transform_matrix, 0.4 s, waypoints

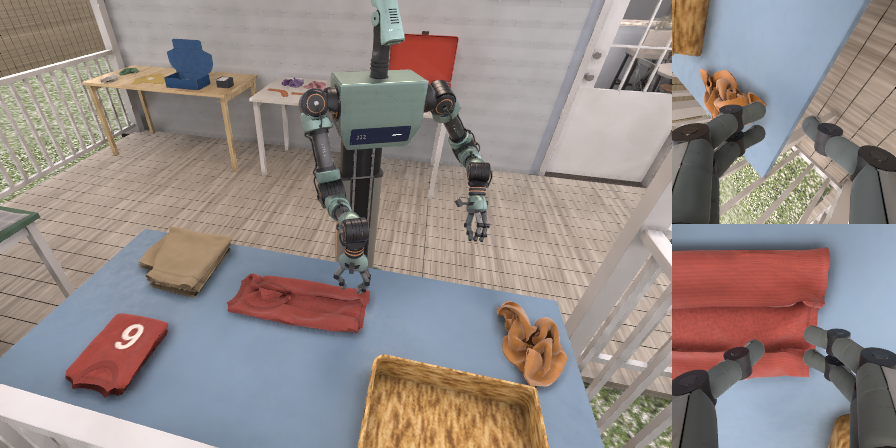R 521 -189 889, 0 0 -100, 38 93 0, 34, tips 0 -26 146, 12 25 147, -12 25 146. L 438 283 962, 58 -18 -79, -81 0 -59, 32, tips 0 25 145, 12 -24 147, -12 -24 147. Base. Camera 1325 -422 1761, -79 17 -59, 21 98 1
right matrix: -0.926 0.378 0.003 0.521 0.378 0.926 -0.003 -0.189 -0.004 -0.002 -1.000 0.889; gripper: 0.034; thumb: 0.000 -0.026 0.146; index: 0.012 0.025 0.147; middle: -0.012 0.025 0.146
left matrix: -0.105 -0.808 0.579 0.438 -0.983 -0.003 -0.182 0.283 0.149 -0.589 -0.794 0.962; gripper: 0.032; thumb: 0.000 0.025 0.145; index: 0.012 -0.024 0.147; middle: -0.012 -0.024 0.147
base: 0.000 0.000 0.000

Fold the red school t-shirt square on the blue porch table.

right matrix: -0.926 0.379 0.001 0.524 0.379 0.926 0.001 -0.192 -0.001 0.002 -1.000 0.886; thumb: 0.000 -0.027 0.145
left matrix: -0.103 -0.810 0.577 0.441 -0.984 -0.002 -0.178 0.279 0.146 -0.586 -0.797 0.961; thumb: 0.000 0.025 0.146
base: 0.001 -0.001 0.001
